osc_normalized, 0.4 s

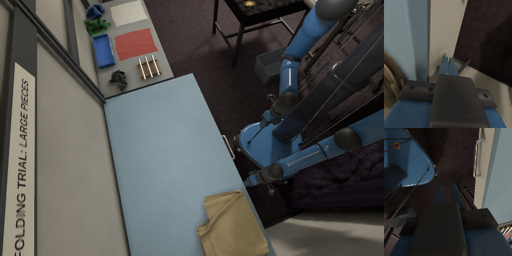R 299 -139 917, 16 -7 -98, 90 -40 17, 20. L 575 3 732, 52 -23 -82, -75 34 -57, 3. Base. Camera 848 -85 1826, -26 -32 -91, -72 69 -4

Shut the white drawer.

[0.000, 0.000, 0.000, 0.000, 0.000, 0.000, 0.57, 0.031, -0.014, 0.000, 0.000, 0.000, 0.000, 0.85, 0.000, 0.000, 0.000]
